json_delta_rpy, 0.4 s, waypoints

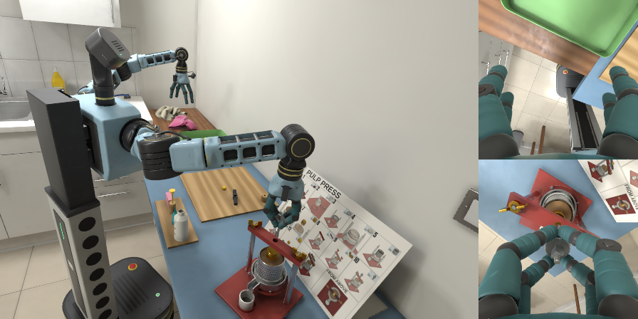R 164 -691 1066, -1 0 -100, 43 -90 0, 0, tips 19 -7 129, 19 8 130, -19 6 130, -19 -7 130. L 536 199 1131, 0 0 -100, 0 -100 0, 112, tips 19 66 131, 19 -66 131, -19 -66 131, -19 66 131. Base. Camera -354 -947 1508, 70 56 -45, 66 -75 10

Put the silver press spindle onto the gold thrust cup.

{"right": {"position": {"x": -2.5, "y": 0.9, "z": -4.6}, "thumb": {"thumb_x": -1.0, "thumb_y": 9.8, "thumb_z": -4.5}, "index": {"index_x": 0.0, "index_y": -17.1, "index_z": -8.6}, "middle": {"middle_x": 0.0, "middle_y": -16.8, "middle_z": -8.9}, "ring": {"ring_x": 0.0, "ring_y": 17.7, "ring_z": -9.0}}, "left": {"position": {"x": -0.3, "y": -0.3, "z": 0.4}}, "base": {"forward": 0.0, "left": 0.1, "turn_left": 0.0}}
